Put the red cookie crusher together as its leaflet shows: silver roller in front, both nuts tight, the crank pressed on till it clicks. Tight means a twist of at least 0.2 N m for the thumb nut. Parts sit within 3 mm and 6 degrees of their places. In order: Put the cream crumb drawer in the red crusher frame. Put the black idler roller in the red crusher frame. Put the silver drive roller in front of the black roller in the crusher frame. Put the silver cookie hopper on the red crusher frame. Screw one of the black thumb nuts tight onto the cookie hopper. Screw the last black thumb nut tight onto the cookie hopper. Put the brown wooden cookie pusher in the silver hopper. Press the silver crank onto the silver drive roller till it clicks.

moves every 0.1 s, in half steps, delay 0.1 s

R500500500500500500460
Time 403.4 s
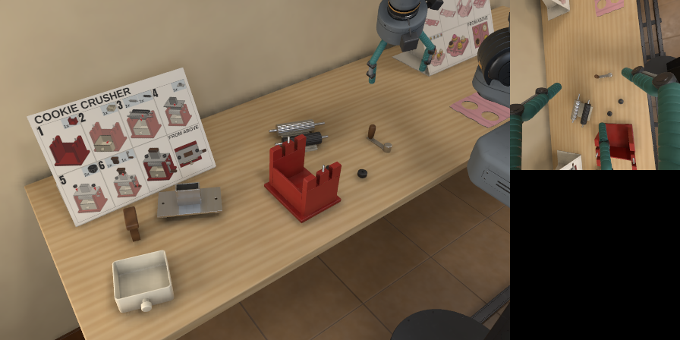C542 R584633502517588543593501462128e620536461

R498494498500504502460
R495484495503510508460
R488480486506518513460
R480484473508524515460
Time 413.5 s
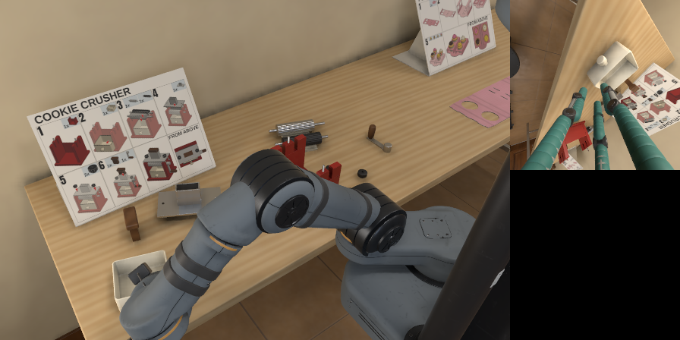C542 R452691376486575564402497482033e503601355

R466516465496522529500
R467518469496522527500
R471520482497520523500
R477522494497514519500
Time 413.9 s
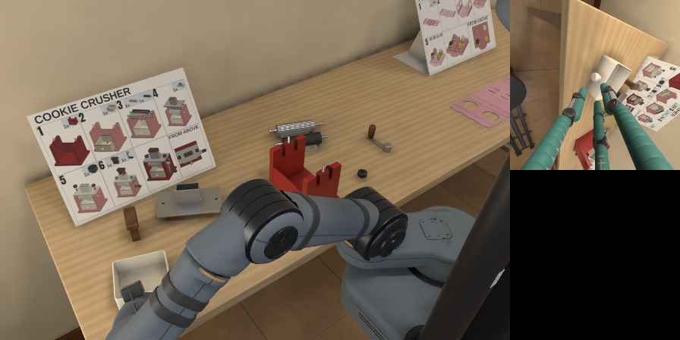C542 R445694368482573566403476500033e499608349

R484518502498510514500
R493512505500506510500
hold
hold
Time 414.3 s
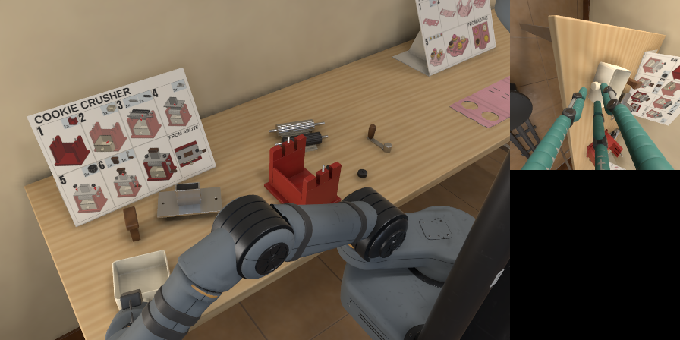C542 R442698368480572567406466509033e497613347

hold
hold
hold
R498512512
R494524525
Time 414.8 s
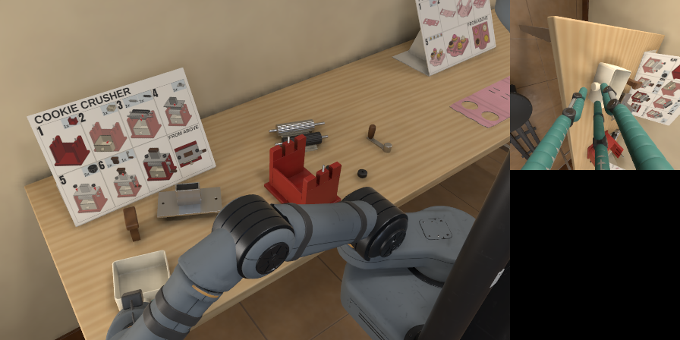C542 R442698368480572567407465509033e497612347

R491530532
R491530530500500498500
R494526523
R495520519
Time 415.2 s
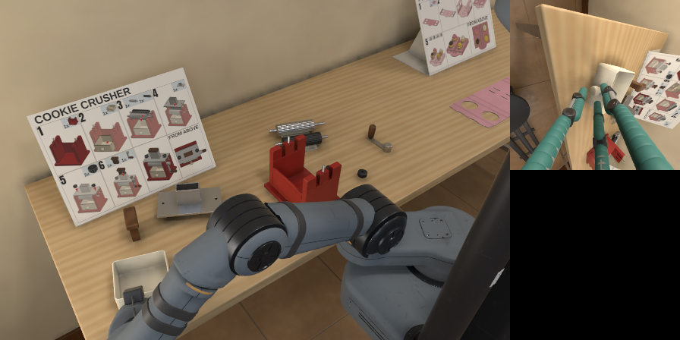C542 R440704374480572567406466509033e494615350

hold
R500502502
hold
R500500500500500500480
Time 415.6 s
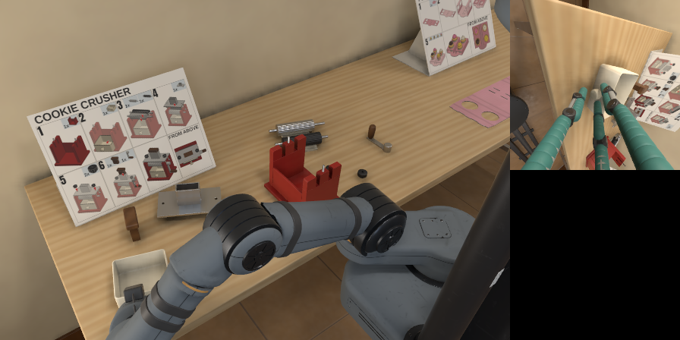C542 R439706376481572567406466509033e493616352

hold
hold
hold
hold
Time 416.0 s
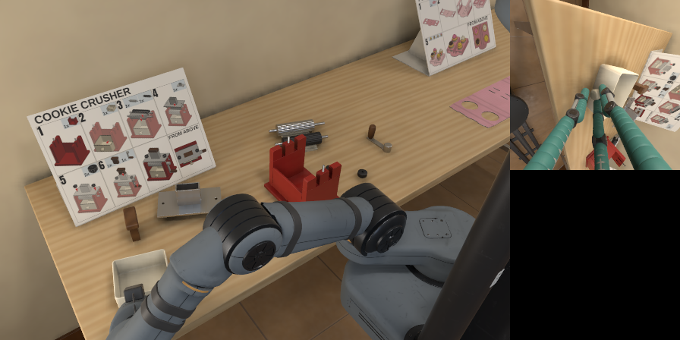C542 R439706376481572567406466509024e493616352

hold
R500498500
R500484500
R500470500
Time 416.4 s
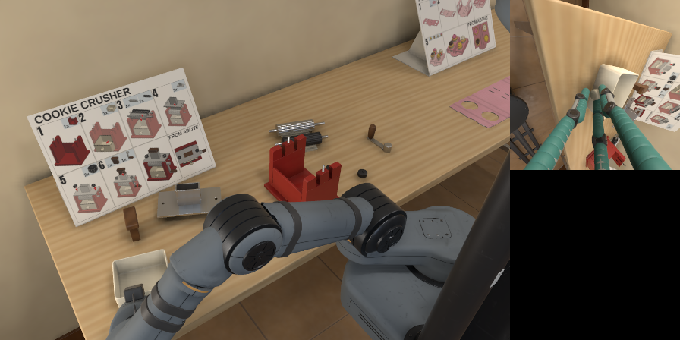C542 R439706376481572567406466509024e493616352

R500468500
R500478500
R500488500
hold
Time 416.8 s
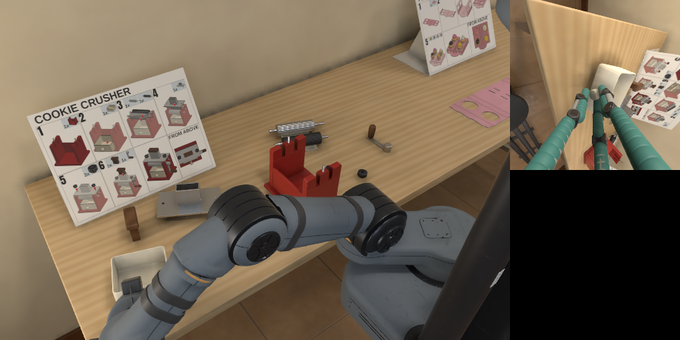C542 R439700376481572566406466509022e495613353

hold
hold
R507482505496494499500
R516464514491486497500
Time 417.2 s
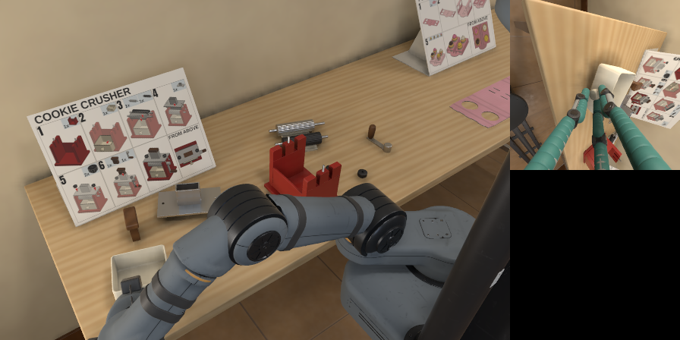C542 R440700376480572566406467509022e495613353

R535452531485478494500
R552450547480474491500
R559452555480472489500
R564456559480470487500
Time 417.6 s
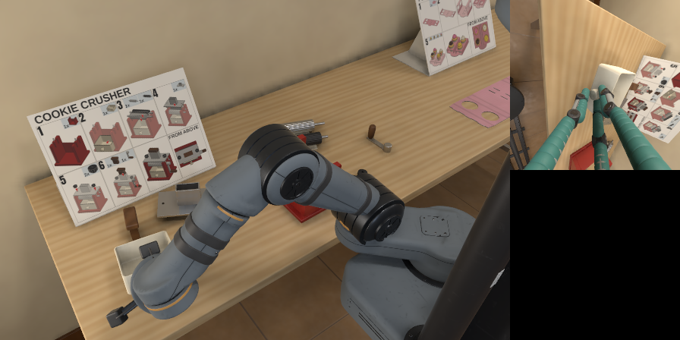C542 R448690384472580553405470495022e506597366

R566458558481468485500
R568458560483470484500
R571458564486468486500
R571460566488466486500
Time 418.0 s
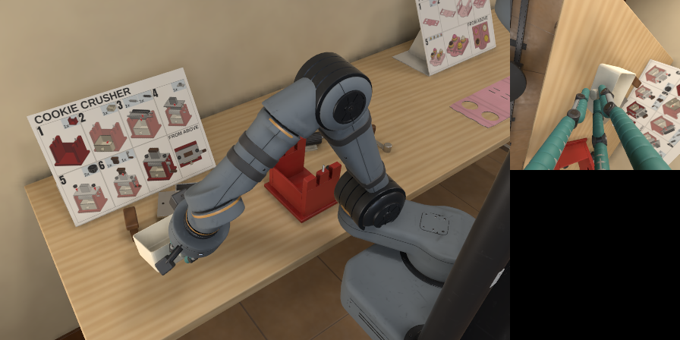C542 R462681396470589534406477476022e525582388

R573460567490466485500
R576460569492466485500
R578462571494464489500
R578462573496464490500
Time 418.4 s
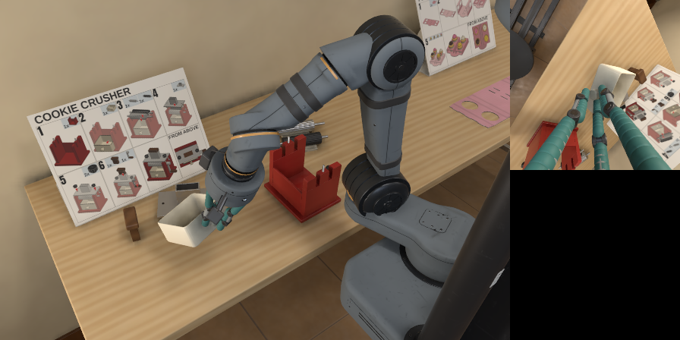C542 R478672410471594519413483453022e548576406

R581462574499464492500
R578464573499464494500
R578466573500464500500e599502539
R579466575500464502500e599500537
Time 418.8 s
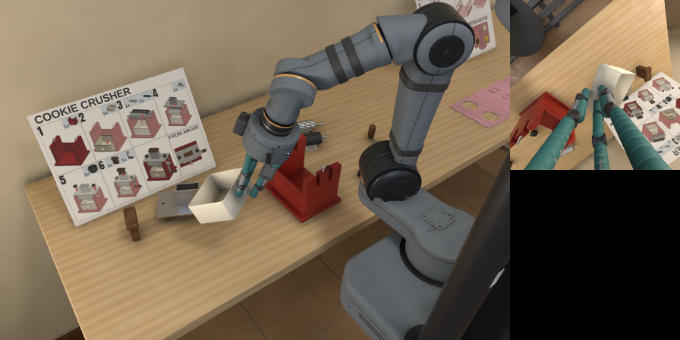C542 R495665426470595510429485432022e570576417

R579466577501464506500e595500528
R579468575502464510500e591500514
R578472573502464514500e583498501
R576474571502464514500e566498494
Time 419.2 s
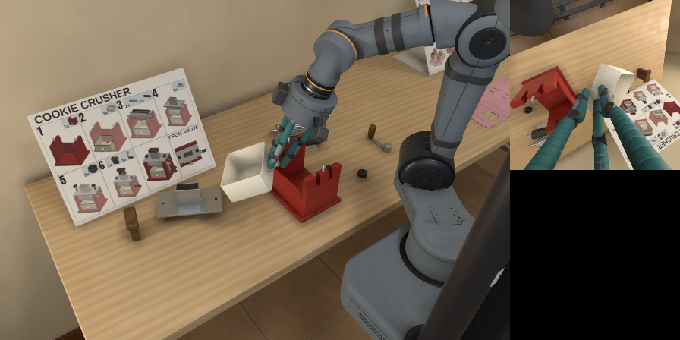C542 R511658441463593501451481415022e591576423

R574478571501466516500
R574482571499466518500
R572484570499468520500
R571486566497468521500
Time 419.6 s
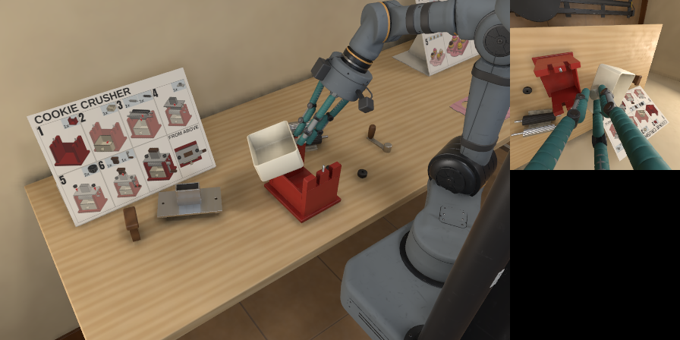C542 R527653456452587488477474406022e602575423

R569490564495468521500
R567494564493470521500
R568500562493470521500
R571504564491470522500
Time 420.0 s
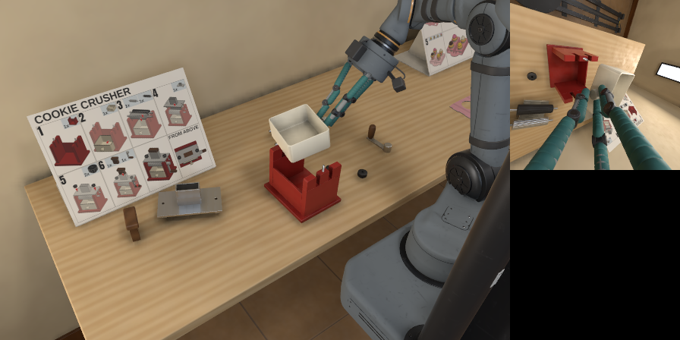C542 R542651470442577472503468405022e604578435

R573514567492476515500
R576526571494484511500
R573542567497492505500
R570558562
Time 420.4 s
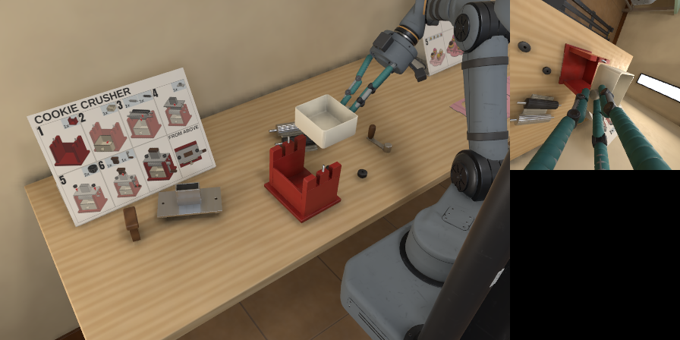C542 R557654485439567458522464409022e608588456

R557578552
R541596540
R524606527
R512610514
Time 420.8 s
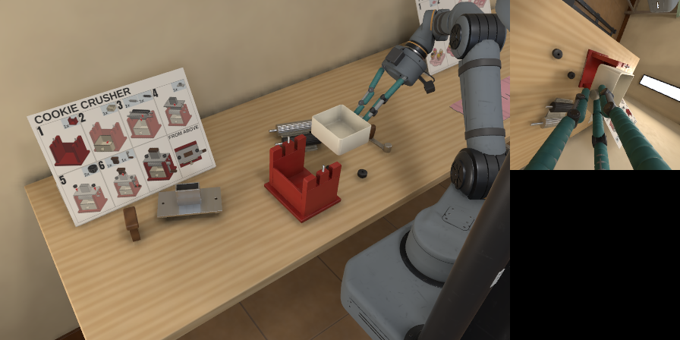C542 R569671495439567458522463410022e613600470

R503600504
R498584498
R495558497e500528510
R497536496
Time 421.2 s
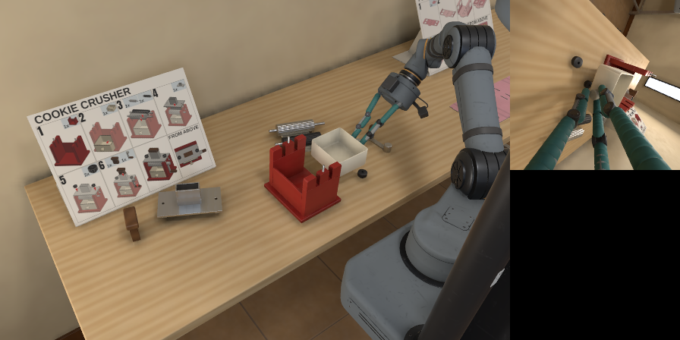C542 R569691496439567458522463410022e614609477

R499518496
hold
hold
hold
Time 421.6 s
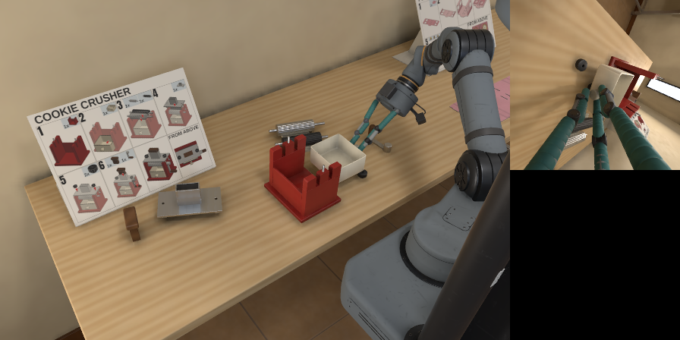C542 R569694496440568459522464409022e614612477

hold
R491502497498494502500
R481506493497492505500
R474512488497494505500
R473514484
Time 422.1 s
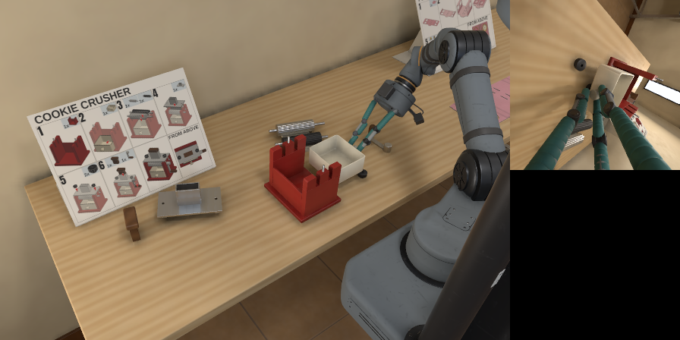C542 R567695495440567456525463411022e613613478

R468514477
R463514473
R459514470
R455512469
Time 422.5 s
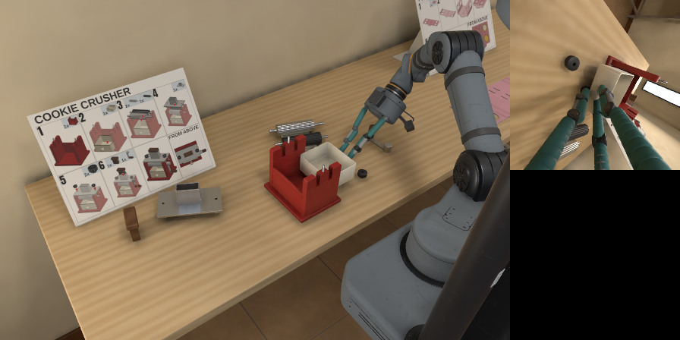C542 R560698491440566455526463411022e609612478

R452512467
R452512467
R459510470
R466506475
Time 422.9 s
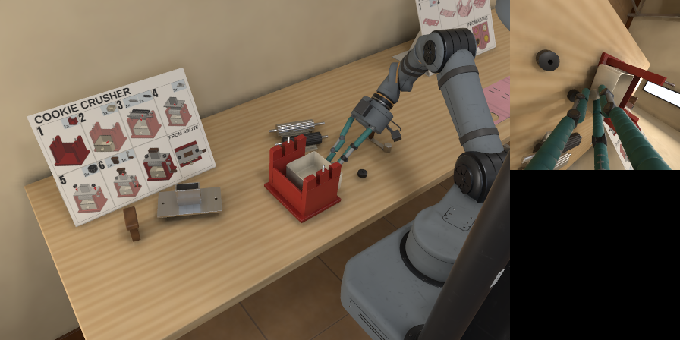C542 R550701484440566455526463411022e603610476

R477504483
R486504490
R493504497
R498502498
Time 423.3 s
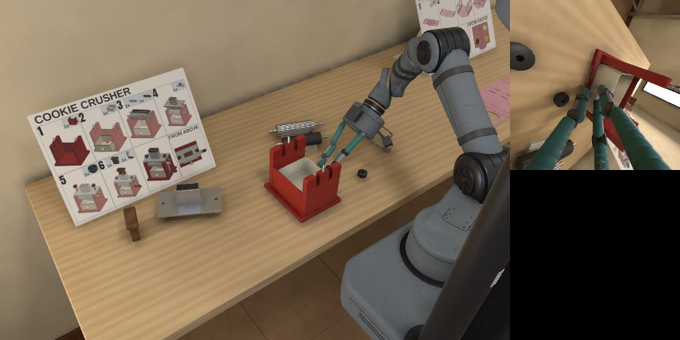C542 R545702480440566455526463411022e599610475

hold
hold
R500500500500498500515
R500500500500498500511
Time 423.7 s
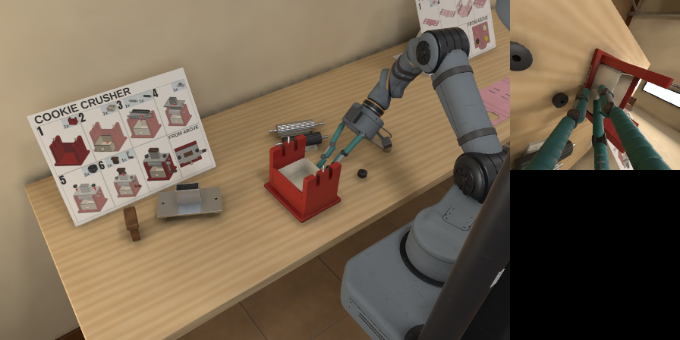C542 R544702479440566455527463411022e599610474

hold
hold
hold
hold
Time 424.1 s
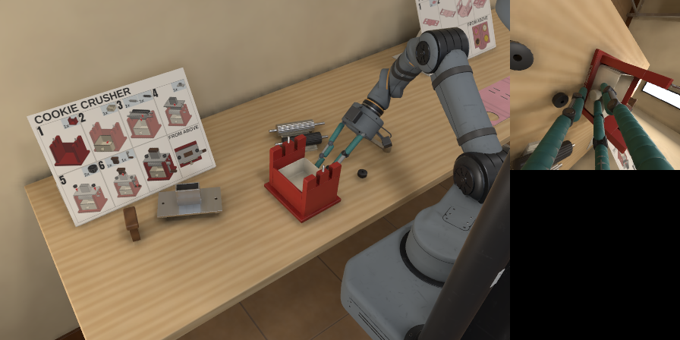C542 R545702479440566454527463411033e599610475

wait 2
R512486510
R526472522502502498500
R529464532509502493500
R522464537519502489536
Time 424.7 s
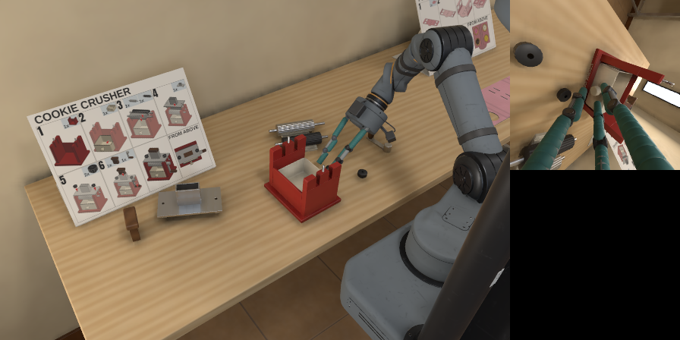C542 R548698483441567456526464410034e601608474

R507470541526502484500
R493478546529502481500
R479484548531502481500
R475486548531502479500
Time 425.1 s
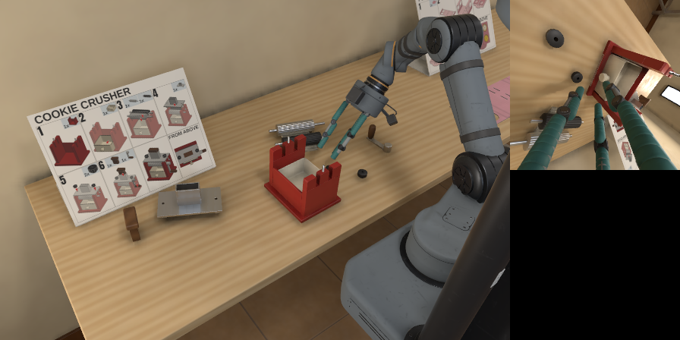C542 R549693492449581471521479405050e600600468

R473490547531502479500
R471492545529500479500
R469496547529500479500
R469498547531502479500
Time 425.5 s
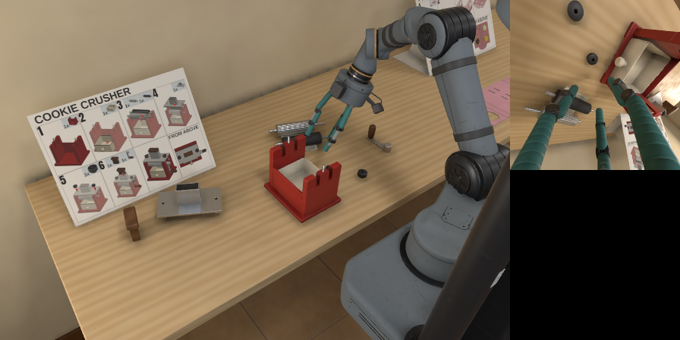C542 R543691502462592490519497402070e593594462

R469502545531502479500
R468504543531502477500
R468510543529500477500e448506494
R470516541527500478500
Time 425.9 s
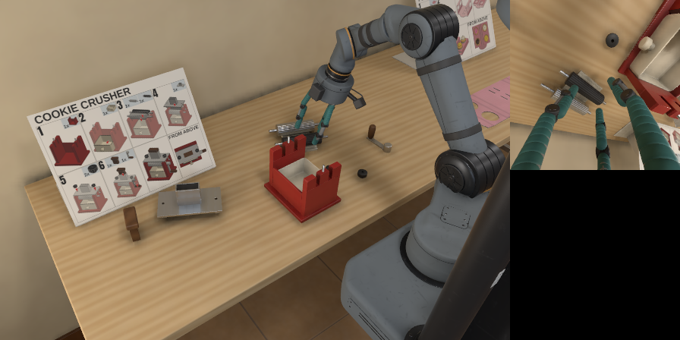C542 R536691512478597511519516403070e583592459

R479520534523502480500
R486522525520500483500
R494520515514500488500
R499514506509500493500
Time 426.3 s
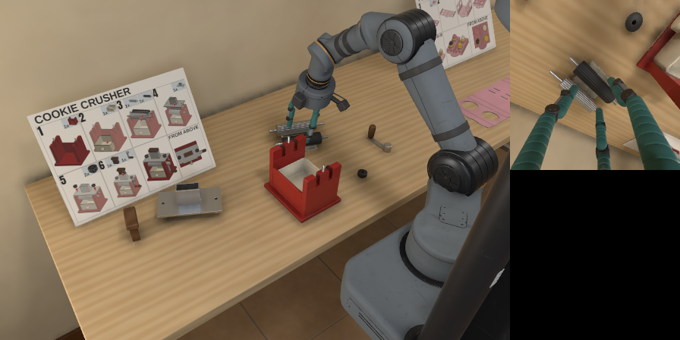C542 R532695518491596526522528407070e573594459

R502508502
R502504500502500498500
hold
hold
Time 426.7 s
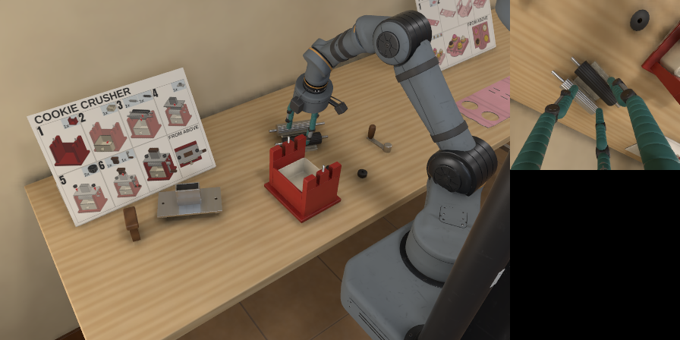C542 R532697519493595529523530407070e570595459

hold
R499516504
R500530510
R498538512500500502500
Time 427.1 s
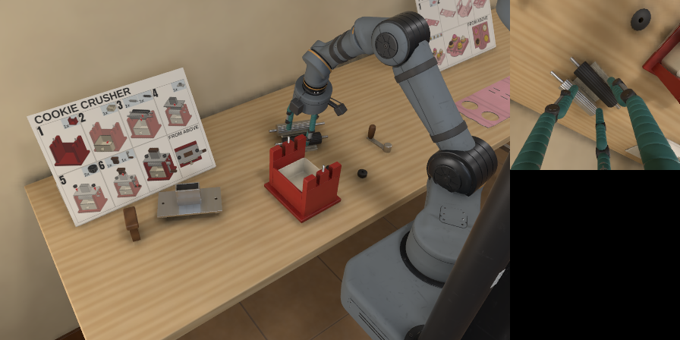C542 R532699519494595529523530407070e570596460

R498538512
R500530510
R497522509
R499512504
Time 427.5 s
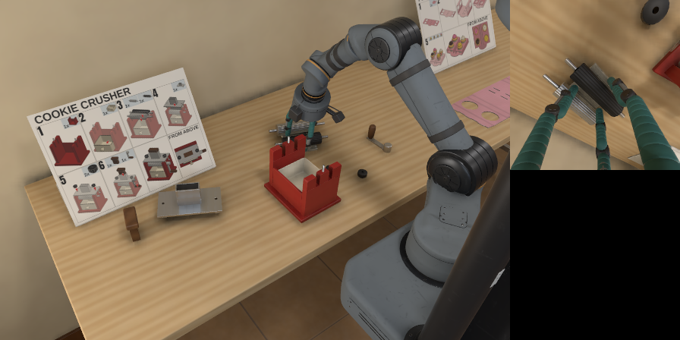C542 R532706522493595529523530407070e568600464

R500504500
hold
R500500500500500500474
R500500500
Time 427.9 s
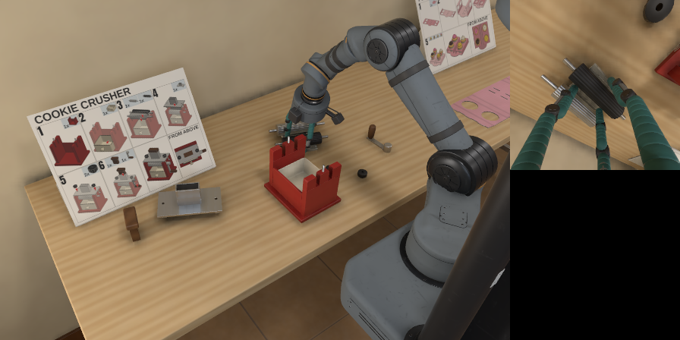C542 R531707522493595530523530407070e567601464

hold
hold
hold
hold
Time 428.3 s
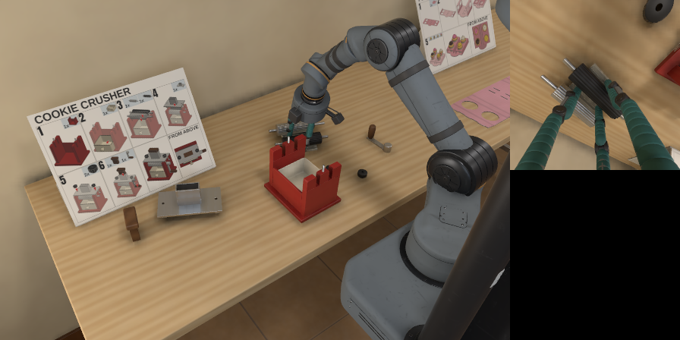C542 R531707522493595529523530407055e568601464

R500498500
R500486500
R500470500
R500458500
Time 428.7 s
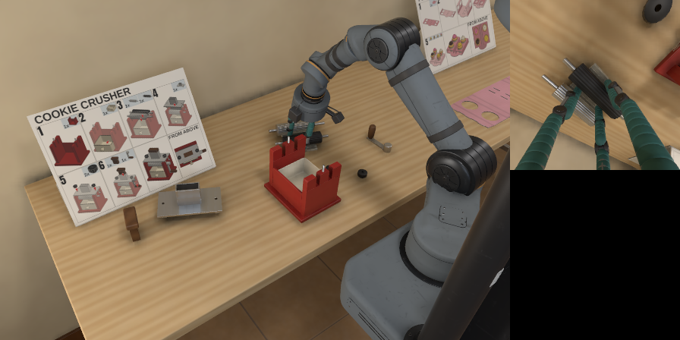C542 R532706522493595529523530407054e568601464

R500454500
R498464500
R500478500
R500490500
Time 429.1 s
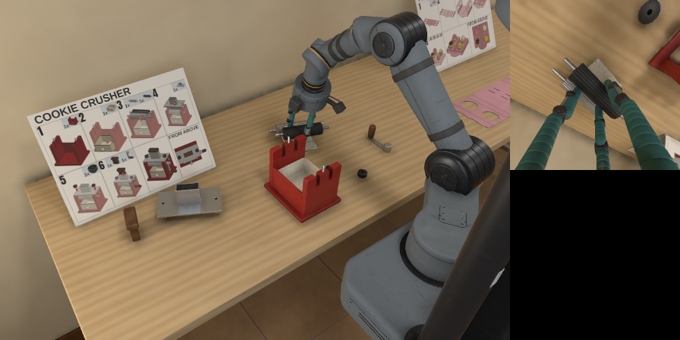C542 R531698522493595529523530407054e569597462

hold
hold
hold
R500482498497506505500
R499468496491512509500
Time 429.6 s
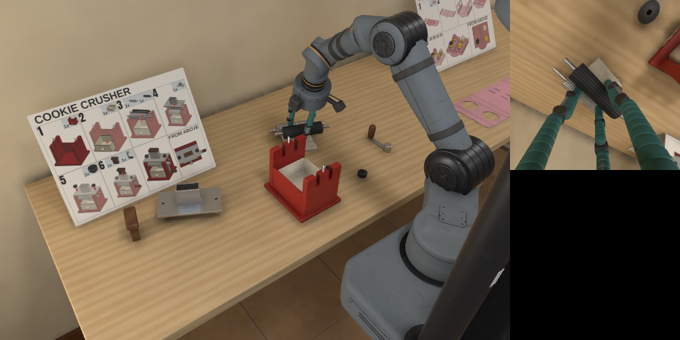C542 R531697522493595529523530407054e569596461

R498452490486516514500
R499444484483522519500
R497438478481524521500
R497440470479524520500
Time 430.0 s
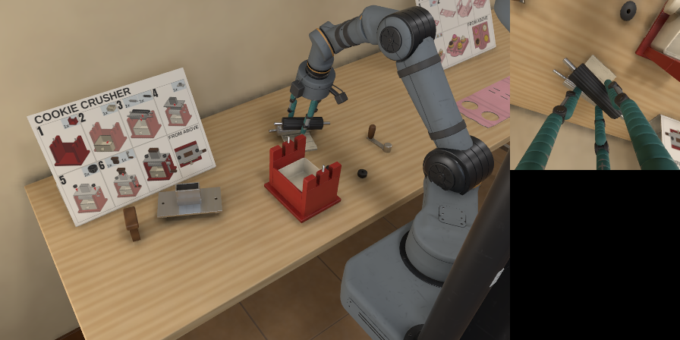C542 R531688520486597522508523403054e574593461

R496442464476524518500
R496448460476524518500
R497452454476524516500
R498456448474526516500
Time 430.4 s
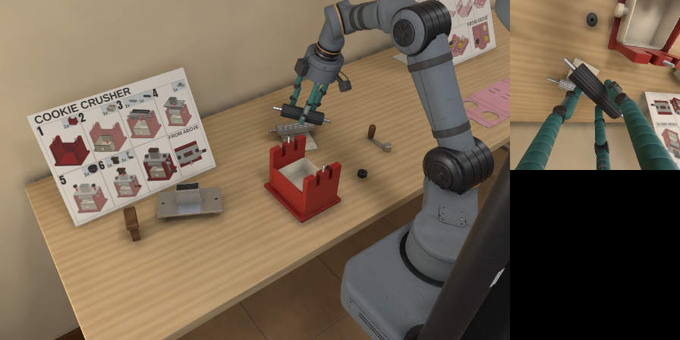C542 R530676513475596509489507401054e579589458

R496458446474524514500
R495462444472524515500
R495468442472524513500
R497472440471524511500
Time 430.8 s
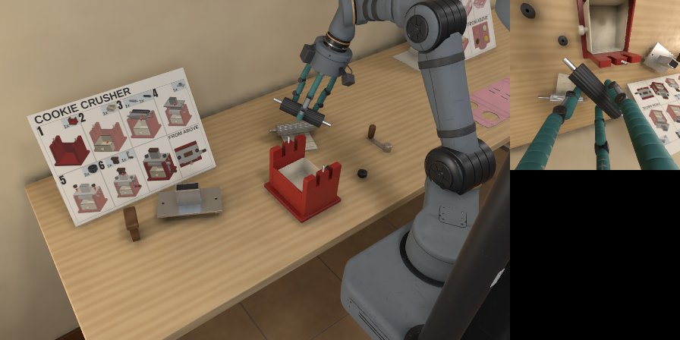C542 R529668502465594497471486405054e584586454

R496476436471522511500
R496482434469522511500
R496488434469520509500
R496494434467520507500
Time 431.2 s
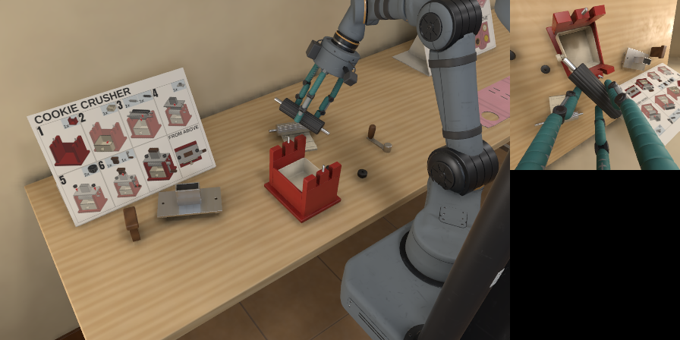C542 R528663489456589484457464417054e588583450

R496502434467520507500e519502491
R496512436468520505500
R499524443468518505500
R496534452466518505500
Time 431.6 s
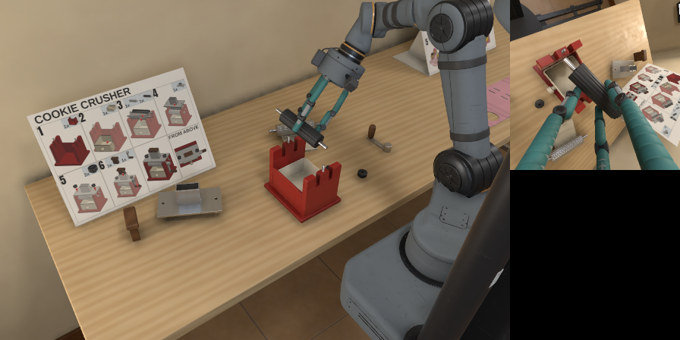C542 R527663475449581472448445435054e592583447

R497540468470516503500
R499538482476512502500
R501528492484508501500
R502516498490504500500
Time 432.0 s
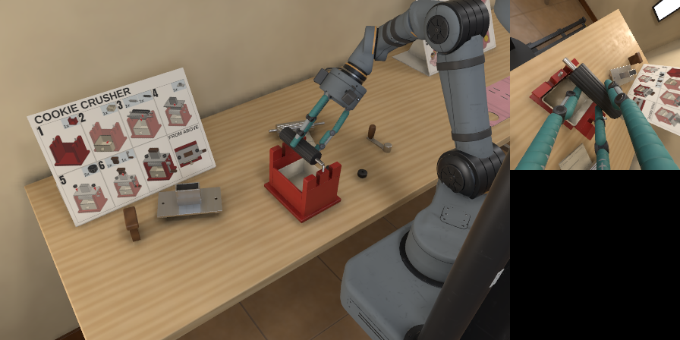C542 R526671467443573462443431455054e591585452

R502506500
R502500500498502500500
hold
hold
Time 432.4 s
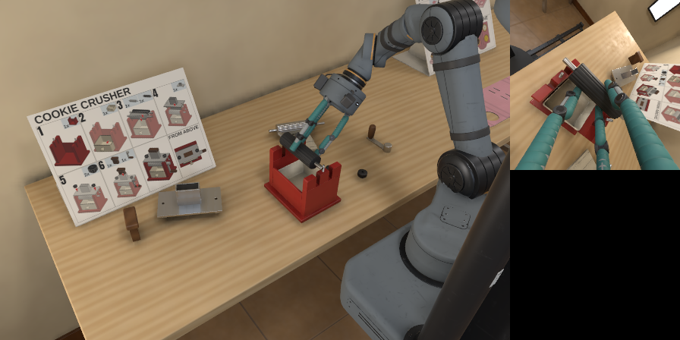C542 R526674467442571459442429460054e591587454

R500498500
hold
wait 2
R500504498
R497510496500500502500
